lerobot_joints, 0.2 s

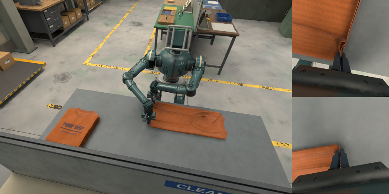R joints 85 28 -99 77 -89 75 -131, 536 -133 829, 0 6 -100, 1 -100 -6, 5. L joints 83 -10 -100 91 -96 84 -78, 303 -131 831, -1 4 -100, -1 -100 -4, 4. Torso joints 351. Base. Camera 1331 -38 1906, -71 -11 -70, -19 98 3
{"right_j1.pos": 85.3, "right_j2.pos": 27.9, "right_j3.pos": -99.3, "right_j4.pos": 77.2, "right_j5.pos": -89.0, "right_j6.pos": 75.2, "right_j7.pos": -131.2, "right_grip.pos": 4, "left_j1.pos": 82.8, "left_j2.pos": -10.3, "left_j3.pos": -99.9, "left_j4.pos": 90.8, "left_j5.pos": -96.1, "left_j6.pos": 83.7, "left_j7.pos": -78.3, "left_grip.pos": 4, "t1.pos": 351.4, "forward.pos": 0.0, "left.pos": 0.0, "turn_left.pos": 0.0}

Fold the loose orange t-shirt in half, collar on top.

{"right_j1.pos": 86.2, "right_j2.pos": 27.1, "right_j3.pos": -98.7, "right_j4.pos": 77.3, "right_j5.pos": -88.4, "right_j6.pos": 76.1, "right_j7.pos": -130.4, "right_grip.pos": 0, "left_j1.pos": 83.9, "left_j2.pos": -8.2, "left_j3.pos": -98.9, "left_j4.pos": 93.9, "left_j5.pos": -95.5, "left_j6.pos": 84.2, "left_j7.pos": -78.0, "left_grip.pos": 0, "t1.pos": 351.5, "forward.pos": 0.0, "left.pos": 0.0, "turn_left.pos": 0.0}
